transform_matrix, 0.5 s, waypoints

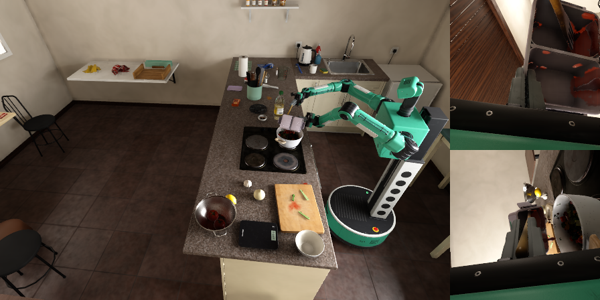R 777 -219 252, 51 85 -14, -1 -16 -99, 8. L 705 -23 259, 80 47 38, 11 50 -86, 2. Base. Camera 834 1632 1305, 21 -73 -65, -97 -25 -3
right matrix: 0.858 -0.008 0.514 0.777 -0.509 -0.156 0.847 -0.219 0.074 -0.988 -0.137 0.252; gripper: 0.008
left matrix: 0.590 0.110 0.800 0.705 -0.727 0.503 0.467 -0.023 -0.351 -0.857 0.377 0.259; gripper: 0.002
base: 0.000 0.000 0.000

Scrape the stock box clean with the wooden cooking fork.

right matrix: 0.861 -0.045 0.507 0.776 -0.493 -0.324 0.808 -0.210 0.128 -0.945 -0.301 0.274; gripper: 0.000
left matrix: 0.588 0.113 0.801 0.705 -0.728 0.504 0.464 -0.024 -0.351 -0.856 0.379 0.259; gripper: 0.000
